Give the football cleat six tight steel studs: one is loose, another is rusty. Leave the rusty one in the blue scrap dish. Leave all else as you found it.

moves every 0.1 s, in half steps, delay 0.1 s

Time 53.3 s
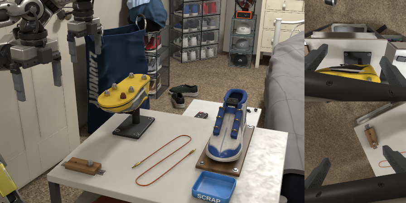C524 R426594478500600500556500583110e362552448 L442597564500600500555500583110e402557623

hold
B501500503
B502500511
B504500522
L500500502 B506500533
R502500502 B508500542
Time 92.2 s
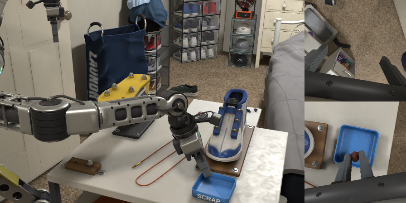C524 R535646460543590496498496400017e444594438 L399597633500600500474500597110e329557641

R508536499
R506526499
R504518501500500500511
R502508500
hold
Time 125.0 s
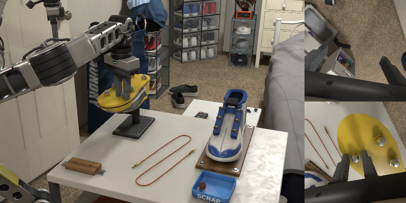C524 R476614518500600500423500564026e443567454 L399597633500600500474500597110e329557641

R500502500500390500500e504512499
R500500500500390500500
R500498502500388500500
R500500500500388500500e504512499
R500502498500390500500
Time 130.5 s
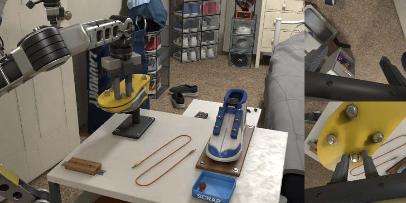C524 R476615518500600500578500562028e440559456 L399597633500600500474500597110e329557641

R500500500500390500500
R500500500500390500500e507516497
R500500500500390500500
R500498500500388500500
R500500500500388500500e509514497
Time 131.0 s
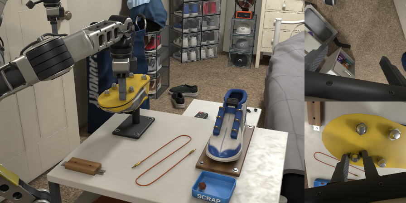C524 R476614518500600500486500599028e442563454 L399597633500600500474500597110e329558641

R500502500500388500500
R500500500498390500500
R500500500498390500500e504514499
R500500500500388500500
R500500500500388500500
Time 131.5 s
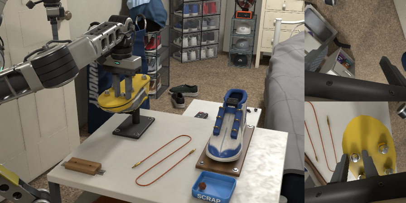C524 R476615518500600500412500547028e444568454 L399597633500600500474500597110e329557641

R500502500500390500500e504512499
R500500500500390500500
R500494500500394500504
R500474500500422500500e499496504
R497454508500450500500e496480513
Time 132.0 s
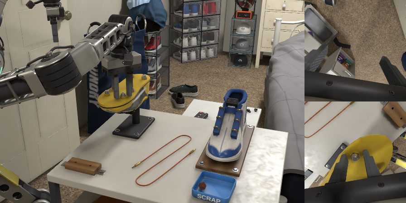C524 R476614518500600500418500442032e446572454 L399597633500600500474500597110e329557641

R484448538500464500500e498474534
R471460566500468500500
R465484577500468500500
R468506572500468500500
R478530547500466500500
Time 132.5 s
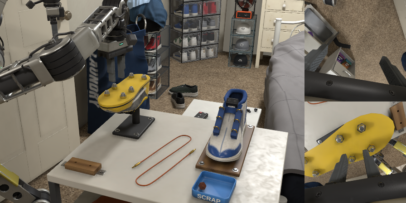C524 R470604532500600500443500418032e446567464 L399597633500600500474500597110e329557641

R490544523500468500500
R497542506500476500500e507516497
R500532502502484500500
R500518500
R500506500500498500500
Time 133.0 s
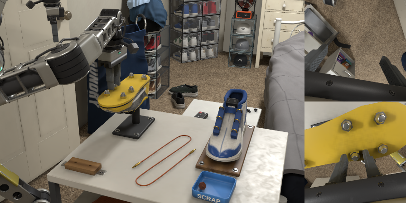C524 R468614537500600500463500407032e448571468 L399597633500600500474500597110e329557641

hold
hold
R500500498500500500468
hold
R500500500
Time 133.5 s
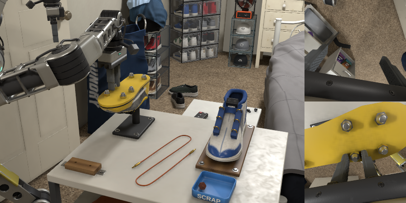C524 R468614537500600500463500407018e448571468 L399597633500600500474500597110e329557641

hold
R500500500500506500500
R500500500500528500500
R500500500500556500500
R500500500500582500500e494486499
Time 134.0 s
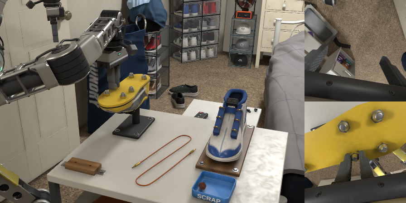C524 R468614537500600500450500413017e448571468 L399597633500600500474500597110e329557641

R500500500500602500500
R500500500500610500500e492482499
R500500498500610500500
R500500498500610500500e492480501
R500500498500612500500
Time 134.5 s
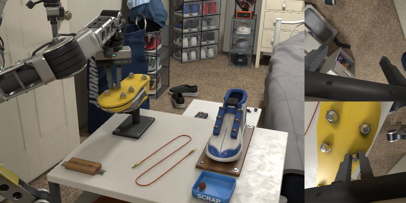C524 R468614537500600500400500492017e447567468 L399597633500600500474500597110e329557641

R498500498500612500500
R498500498500612500500e489480502
R498500500500610500500
R498500500500610500500e489478504
R498500500500612500500
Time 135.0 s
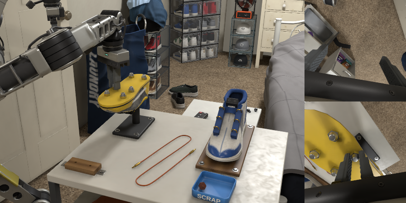C524 R468614537500600500443500582017e444562468 L399597633500600500474500597110e329558641

R498500500500612500500e487478504
R498500500500610500500
R498500500500610500500e485476506
R498500500500612500500
R498500500500612500500e485476508
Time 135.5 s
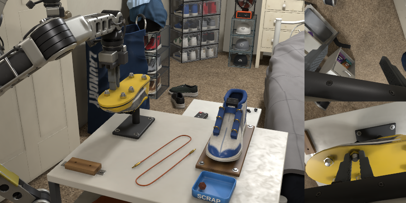C524 R468614536500600500543500590017e441556470 L399597633500600500474500597110e329557641

R498500502502610500500
R498500502500606500500e482476509
R498500502500592500500
R498500502500572500500
R498500502500540500500
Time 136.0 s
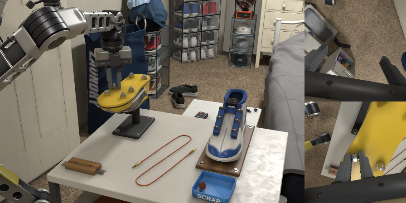C524 R468614536500600500598500518017e437550472 L399597633500600500474500597110e329557641

hold
hold
R500500502500500500510
R500500502500500500509
hold
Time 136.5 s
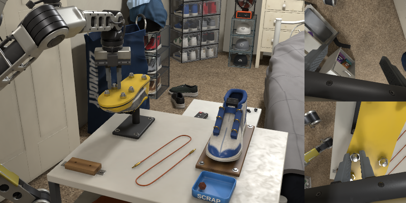C524 R468614536500600500600500506027e436550473 L399597633500600500474500597110e329557641

hold
R500500500500494500500
R500500500500464500500e503504496
R500500500500430500500
R500500498500406500500
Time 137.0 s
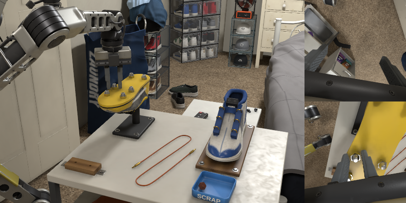C524 R468614537500600500597500525026e436550472 L399597633500600500474500597110e329557641

R500500498500394500500e516522488
R500500500500390500500
R500500502500390500500e515522494
R500500500500390502500
R500500500500390500500e513520494
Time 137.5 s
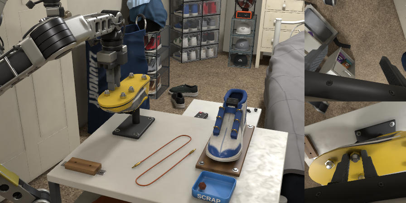C524 R468614537500600500532500595026e441556470 L399597633500600500474500597110e329557641

R500500500500388500500
R500500500500388500500
R500502500500390500500e509518497
R500502500500390500500
R500500500498388500500
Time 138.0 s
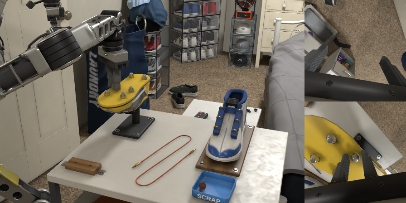C524 R468614537500600500434500575026e444562468 L399597633500600500474500597110e329557641

R500500500500388500500e508516499
R500500500500390500500
R500498500500390500500
R500500500500388500500e508516501
R500500500500388500500
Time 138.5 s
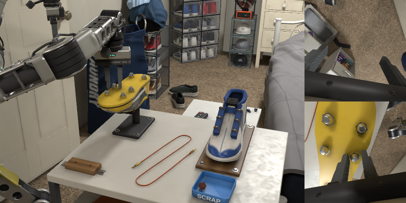C524 R468614537500600500402500480026e447567468 L399597633500600500474500597110e329557641

R500500500500390498500
R500502500500390500500e506516501
R500500500500388500500
R500500500500388500500e504512501
R500500500500390500500
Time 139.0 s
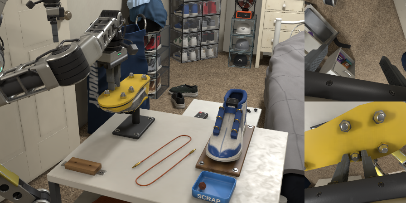C524 R468614537500600500468500405026e448572468 L399597633500600500474500597110e329557641

R500500500500392500500
R500500500500400500500e504510501
R500500500500416500500
R500500500500450500500
R500502500500482500500
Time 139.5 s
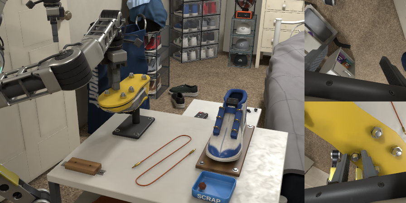C524 R468614537500600500553500415026e450575469 L399597633500600500474500597110e329557641

hold
R500500500500500500474
hold
hold
hold
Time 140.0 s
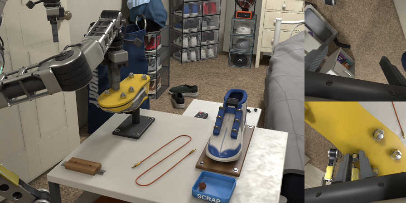C524 R468614536500600500556500417017e450575469 L399597633500600500474500597110e329557641

R500500500500506500500
R500500500500536500500
R500500500500570500500e496488499
R500500500500592500500
R500500500500604500500
